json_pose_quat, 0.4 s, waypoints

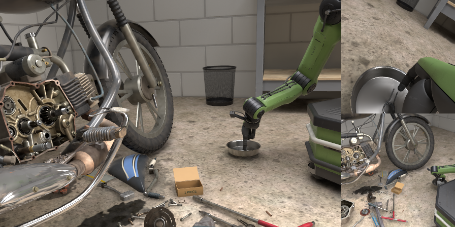R 247 -448 51, 7 -9 -99, -68 -73 2, 39, tips 15 10 124, 15 83 125, 7 43 74, -10 40 66. Camera 1140 579 519, -45 -86 -23, -88 47 -4
{"arm": {"position": [0.247, -0.448, 0.051], "rotation": [0.031, 0.930, -0.363, 0.047], "gripper": 0.039, "thumb": [0.015, 0.010, 0.124], "index": [0.015, 0.083, 0.125], "middle": [0.007, 0.043, 0.074], "ring": [-0.010, 0.040, 0.066]}}

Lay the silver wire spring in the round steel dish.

{"arm": {"position": [0.247, -0.448, 0.118], "rotation": [0.062, 0.936, -0.338, 0.075], "gripper": 0.038, "index": [0.015, 0.082, 0.125], "middle": [0.007, 0.043, 0.075]}}
